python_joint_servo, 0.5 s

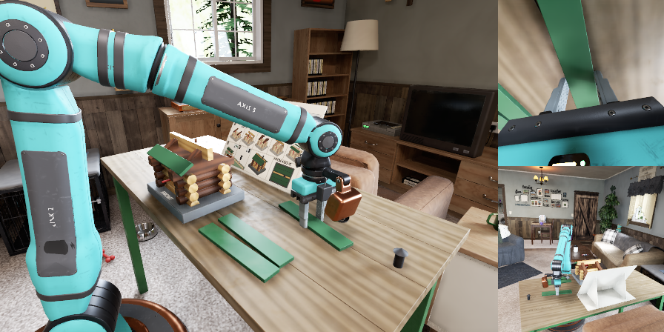R joints 26 1 114 0 65 74, 581 -250 14, 0 0 -100, 98 -17 0, 44. Camera 77 -614 405, 59 72 -37, 77 -64 -2
arm.servo_j([0.448, 0.025, 1.988, 0.002, 1.129, 1.296])
arm.gripper.move(0.044)

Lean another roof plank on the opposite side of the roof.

arm.servo_j([0.409, -0.024, 1.900, -0.006, 1.301, 1.319])
arm.gripper.move(0.039)
